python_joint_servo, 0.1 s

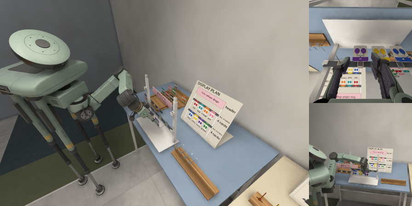R joints -62 115 73 117 92 102 75, 703 82 159, 35 42 -83, -77 64 0, 57. Torso joints 601. Base. Camera 975 -492 747, -32 73 -60, 93 36 -7
arm.servo_j([-1.091, 2.011, 1.278, 2.041, 1.612, 1.785, 1.304])
arm.gripper.move(0.057)
torso.move(0.601)
base.move(0.000, 0.000, 0.000)

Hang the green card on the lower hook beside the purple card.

arm.servo_j([-1.144, 2.015, 1.222, 2.013, 1.588, 1.791, 1.369])
arm.gripper.move(0.060)
